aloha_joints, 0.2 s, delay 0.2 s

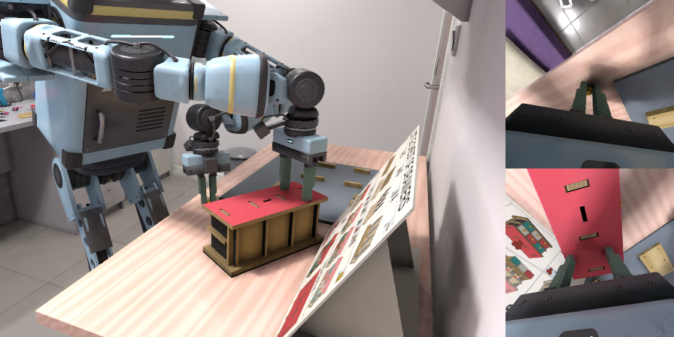R joints 101 -14 -82 36 -105 88 150, 582 72 117, 0 0 -100, -99 17 0, 57. L joints 88 25 -103 124 50 -82 81, 323 53 13, 14 -6 -99, 39 92 0, 12. Torso joints 445. Base. Camera 1037 -539 426, -65 68 -33, 72 70 3
[1.537, 0.442, -1.796, 2.161, 0.871, -1.439, 1.408, 0.11, 1.765, -0.242, -1.427, 0.635, -1.834, 1.533, 2.611, 0.52, 0.445, 0.000, 0.000, 0.000]

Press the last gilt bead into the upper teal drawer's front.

[1.562, 0.446, -1.768, 2.171, 0.911, -1.455, 1.397, 0.00, 1.761, -0.245, -1.430, 0.626, -1.835, 1.528, 2.606, 0.52, 0.444, 0.000, 0.000, -0.001]
